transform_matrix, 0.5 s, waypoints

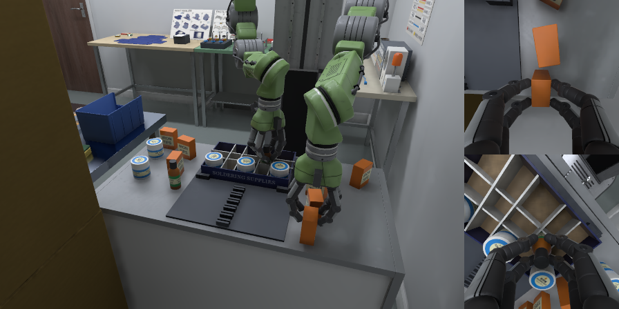R 433 -33 61, 1 0 -100, -71 71 0, 8, tips 18 -12 145, 18 12 145, -18 9 145, -18 -10 145. L 669 117 67, 0 0 -100, -2 100 0, 29, tips 18 21 147, 18 -24 147, -18 -24 147, -18 22 147. Base. Camera 1230 110 522, -83 -26 -50, -30 96 -1
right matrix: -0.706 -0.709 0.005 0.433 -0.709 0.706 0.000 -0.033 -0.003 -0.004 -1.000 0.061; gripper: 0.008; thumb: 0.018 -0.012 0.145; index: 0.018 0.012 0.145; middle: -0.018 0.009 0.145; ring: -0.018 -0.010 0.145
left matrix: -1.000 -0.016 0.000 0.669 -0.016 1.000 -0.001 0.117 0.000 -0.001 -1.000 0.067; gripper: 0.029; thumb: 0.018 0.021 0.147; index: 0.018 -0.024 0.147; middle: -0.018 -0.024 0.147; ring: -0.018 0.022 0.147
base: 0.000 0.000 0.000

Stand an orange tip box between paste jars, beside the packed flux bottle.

right matrix: -0.706 -0.708 0.000 0.434 -0.708 0.706 0.003 -0.033 -0.002 0.002 -1.000 0.060; gripper: 0.013; thumb: 0.019 -0.015 0.146; index: 0.018 0.014 0.146; middle: -0.018 0.012 0.146; ring: -0.018 -0.013 0.146
left matrix: -1.000 -0.007 0.001 0.668 -0.007 1.000 0.005 0.117 -0.001 0.005 -1.000 0.065; gripper: 0.012; thumb: 0.018 0.007 0.142; index: 0.018 -0.004 0.140; middle: -0.018 -0.004 0.140; ring: -0.018 0.002 0.139
